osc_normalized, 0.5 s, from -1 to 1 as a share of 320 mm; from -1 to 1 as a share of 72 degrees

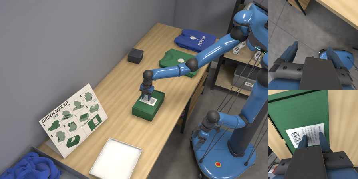R 695 -99 872, 2 -1 -100, 86 -51 3, 38. L 438 331 907, 32 10 -94, -15 -97 -16, 94. Base. Camera 882 1206 2230, -5 -72 -70, -100 7 1

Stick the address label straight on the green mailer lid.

[-0.033, 0.021, 0.035, 0.000, 0.000, 0.000, 0.19, 0.000, 0.000, 0.000, 0.000, 0.000, 0.000, -1.00, 0.000, 0.000, 0.000]
